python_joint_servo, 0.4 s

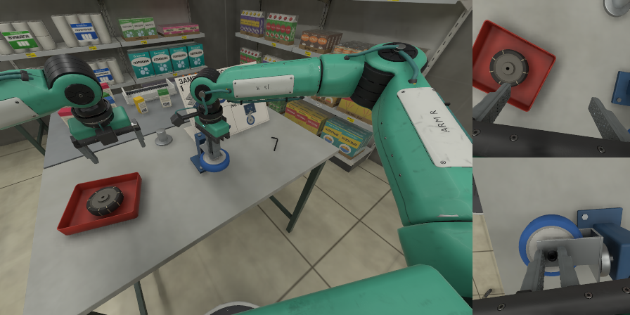R joints 108 21 -103 95 -73 82 132, 574 -32 994, -1 1 -100, 87 49 0, 19. L joints 106 48 -92 113 89 -95 87, 567 228 1050, 23 10 -97, 39 -92 0, 110. Torso joints 578. Base. Camera 137 -15 1374, 71 -15 -69, -20 -98 0
right.servo_j([1.880, 0.369, -1.801, 1.660, -1.283, 1.425, 2.298])
right.gripper.move(0.019)
left.servo_j([1.849, 0.832, -1.600, 1.966, 1.552, -1.652, 1.521])
left.gripper.move(0.110)
torso.move(0.578)
base.move(0.000, 0.000, 0.000)

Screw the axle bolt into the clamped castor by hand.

right.servo_j([1.832, 0.377, -1.737, 1.661, -1.326, 1.476, 1.398])
